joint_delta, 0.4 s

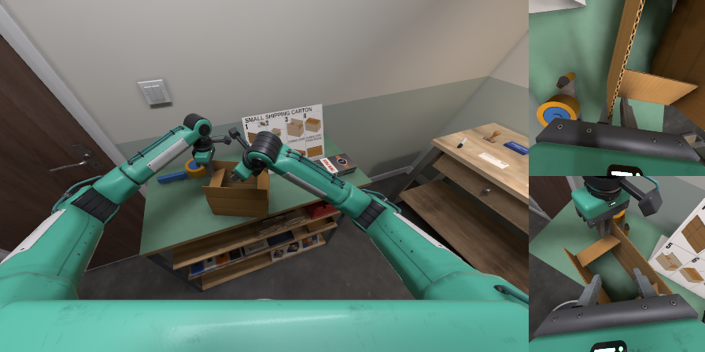R joints 53 12 -58 110 40 -88 13, 562 87 237, 42 42 -81, 84 -52 16, 60. L joints 59 33 -57 86 67 -106 -46, 636 225 150, -10 -1 -99, -99 -1 10, 13. Torso joints 750. Base. Head 0 48. Camera 133 0 689, 67 0 -75, 0 -100 0

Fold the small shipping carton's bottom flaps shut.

R405408372519072553727500 L500497490486503510494501 B500500500
